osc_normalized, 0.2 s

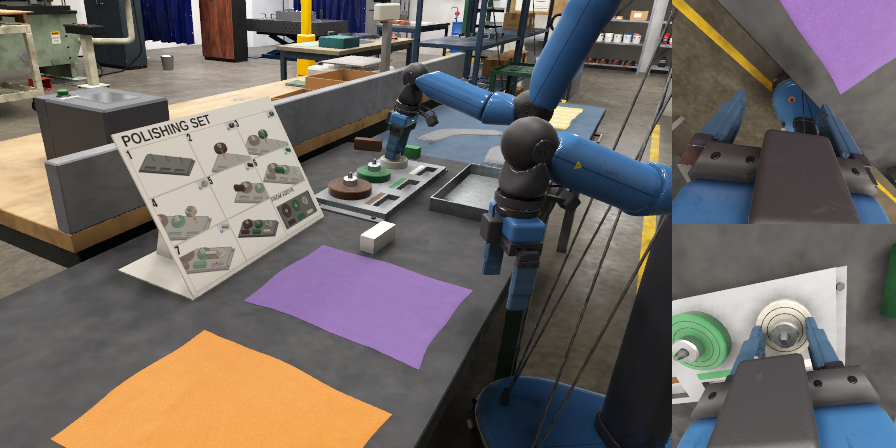R 446 -510 58, 17 -12 -98, -58 -81 0, 54. L 426 259 76, 0 0 -100, 0 -100 0, 94. Base. Camera 761 931 487, -9 -91 -41, -100 9 2

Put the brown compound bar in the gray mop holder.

[-0.003, 0.002, 0.097, 0.000, 0.000, 0.000, -0.15, 0.000, 0.000, 0.000, 0.000, 0.000, 0.000, -1.00, 0.000, 0.000, 0.000]
